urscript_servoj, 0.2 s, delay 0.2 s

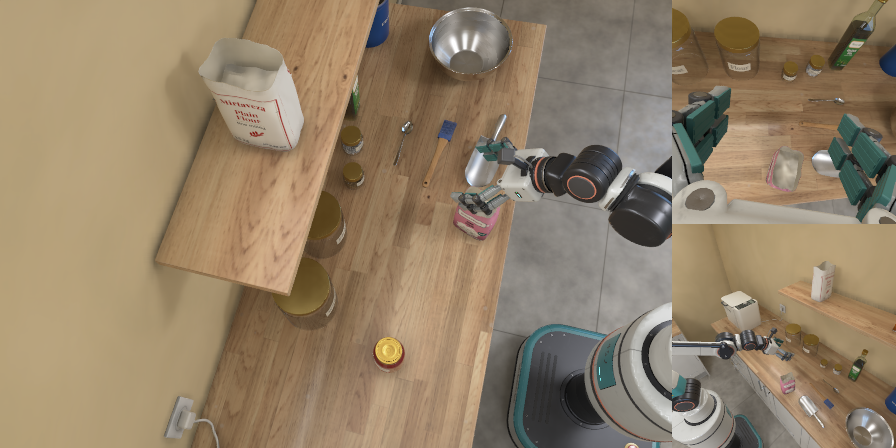R joints 24 -11 112 12 44 -16, 556 -198 346, 71 -17 -68, -23 -97 0, 108. Torso joints 153. Camera 582 338 1398, 19 -33 -92, -96 -26 -10
servoj([0.4271, -0.1932, 1.9470, 0.2104, 0.7659, -0.2823])
rq_move(26)
set_torso([0.153])

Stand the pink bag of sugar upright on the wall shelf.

servoj([0.5006, -0.1767, 2.1770, 0.1939, 0.7951, -0.2696])
